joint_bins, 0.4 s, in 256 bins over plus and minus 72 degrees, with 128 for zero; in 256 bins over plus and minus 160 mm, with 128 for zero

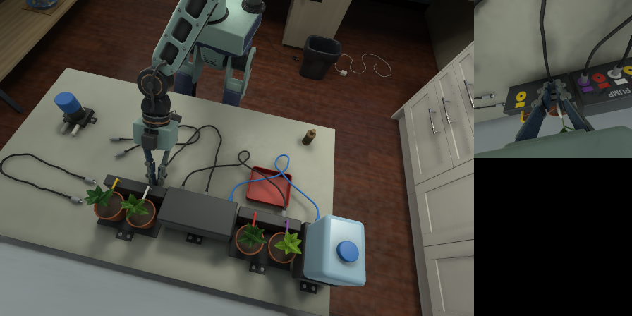R joints -46 51 -44 110 -76 -26 96, 625 114 57, 52 9 -85, -18 98 0, 12. Torso joints 373. Base. Camera 790 371 703, -45 -10 -89, -37 93 8

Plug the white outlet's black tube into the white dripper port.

127 124 128 133 122 128 131 0 128 129 128 128
